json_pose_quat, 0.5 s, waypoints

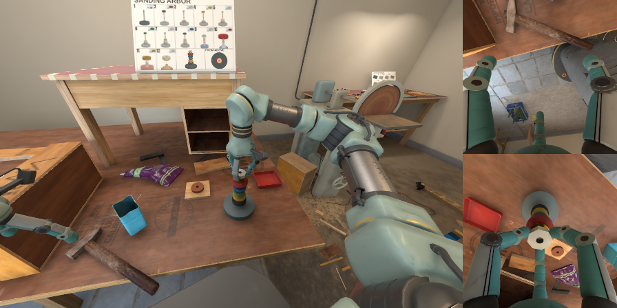R 473 -243 948, 0 0 -100, 25 97 0, 37, tips 0 -27 146, 23 13 146, -22 13 145. L 398 269 986, 0 0 -100, 0 -100 0, 142, tips 0 82 147, 71 -41 147, -71 -41 147. Base. Head -25 33. Camera 106 -38 1300, 76 -35 -55, -42 -91 0
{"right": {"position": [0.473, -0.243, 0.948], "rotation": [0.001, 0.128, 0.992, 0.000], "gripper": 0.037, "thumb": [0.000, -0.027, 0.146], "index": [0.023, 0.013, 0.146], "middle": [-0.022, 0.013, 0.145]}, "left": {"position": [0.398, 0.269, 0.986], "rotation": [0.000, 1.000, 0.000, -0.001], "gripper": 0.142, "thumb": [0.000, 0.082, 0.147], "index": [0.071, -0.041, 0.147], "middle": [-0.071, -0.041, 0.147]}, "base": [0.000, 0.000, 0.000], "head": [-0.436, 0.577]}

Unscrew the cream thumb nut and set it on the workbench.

{"right": {"position": [0.472, -0.243, 0.948], "rotation": [0.003, -0.383, 0.924, -0.002], "gripper": 0.020, "thumb": [0.000, -0.018, 0.142], "index": [0.012, 0.007, 0.141], "middle": [-0.011, 0.007, 0.141]}}
